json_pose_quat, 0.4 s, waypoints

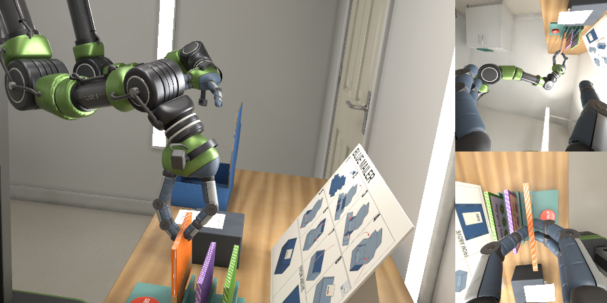R 608 -582 161, 0 -25 -97, -100 1 0, 3, tips 0 -10 145, 12 9 147, -12 9 146. L 516 -113 287, -24 -91 -34, 97 -26 0, 126, tips 0 87 138, 12 -87 139, -12 -86 139. Base. Camera 722 -1307 503, -7 96 -27, 99 10 9
{"right": {"position": [0.608, -0.582, 0.161], "rotation": [0.089, 0.698, -0.705, 0.091], "gripper": 0.003, "thumb": [0.000, -0.010, 0.145], "index": [0.012, 0.009, 0.147], "middle": [-0.012, 0.009, 0.146]}, "left": {"position": [0.516, -0.113, 0.287], "rotation": [0.350, 0.649, 0.499, -0.455], "gripper": 0.126, "thumb": [0.000, 0.087, 0.138], "index": [0.012, -0.087, 0.139], "middle": [-0.012, -0.086, 0.139]}, "base": [0.000, 0.000, 0.000]}

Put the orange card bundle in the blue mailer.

{"right": {"position": [0.575, -0.450, 0.222], "rotation": [-0.003, 0.817, -0.570, 0.088], "gripper": 0.000, "thumb": [0.000, 0.008, 0.136], "index": [0.012, -0.007, 0.140], "middle": [-0.012, -0.004, 0.140]}, "left": {"thumb": [0.000, 0.087, 0.139]}}
